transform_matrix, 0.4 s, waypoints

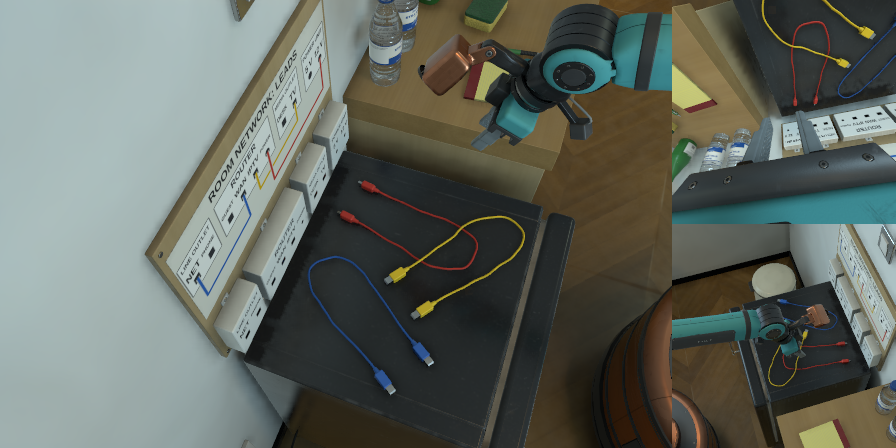R 732 -81 243, 39 -9 -92, 14 99 -4, 34. Camera 755 530 976, 19 -47 -86, -96 -27 -6
matrix: -0.911 0.137 0.389 0.732 0.112 0.990 -0.087 -0.081 -0.397 -0.036 -0.917 0.243; gripper: 0.034

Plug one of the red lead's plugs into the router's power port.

matrix: -0.670 0.263 0.694 0.861 0.176 0.965 -0.196 -0.019 -0.721 -0.009 -0.693 0.131
